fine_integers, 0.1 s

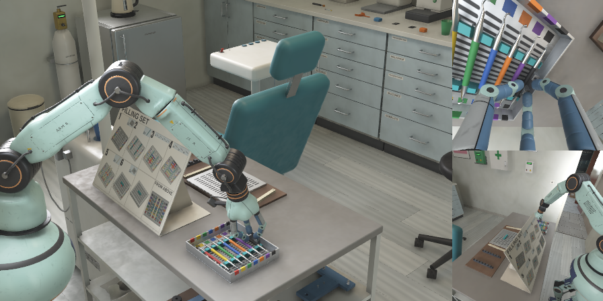R 482 -374 38, 27 0 -96, 96 -2 27, 17, tips 0 -16 146, 14 8 147, -14 8 146. Base. Camera -466 -1467 1015, 56 70 -44, 77 -63 -3
48153,-37392,3805,20950,20595,2897,1657,0,-1610,14646,1437,801,14701,-1419,803,14650,0,0,0

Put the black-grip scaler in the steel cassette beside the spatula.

48204,-37408,4000,20952,20596,2896,2112,0,-1815,14645,1547,908,14636,-1992,1108,14776,-1,21,0
